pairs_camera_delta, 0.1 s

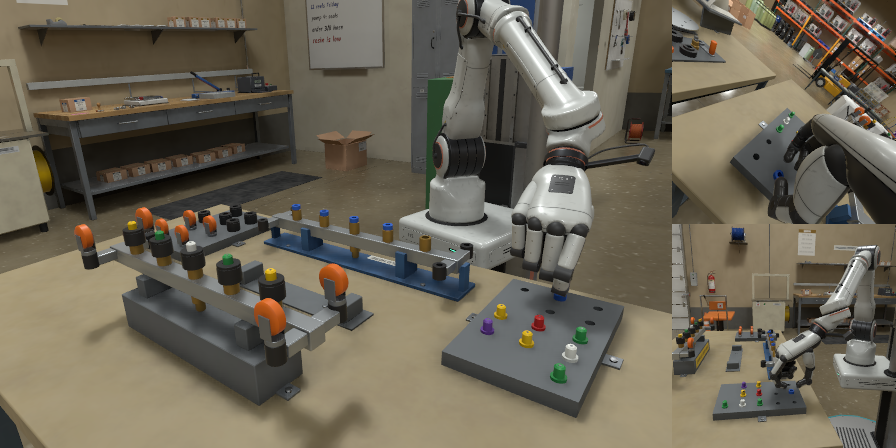R 355 104 748, 0 96 27, -49 23 -84, 15, tips 24 41 154, 24 92 156, 9 61 105, -14 57 93, -31 55 85. Base. Camera 402, -5 -94 -33

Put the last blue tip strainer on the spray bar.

position x=-1 y=+2 z=+0 rotation rx=-0.1 ry=+0.1 rz=-0.1 grip=-1 thumb thumb_x=+0 thumb_y=+1 thumb_z=+0 index index_x=+0 index_y=+0 index_z=+0 middle middle_x=+0 middle_y=+1 middle_z=-1 ring ring_x=+0 ring_y=+0 ring_z=-1 little little_x=+0 little_y=+0 little_z=+0 | base forward=+0 left=+0 turn_left=+0.0
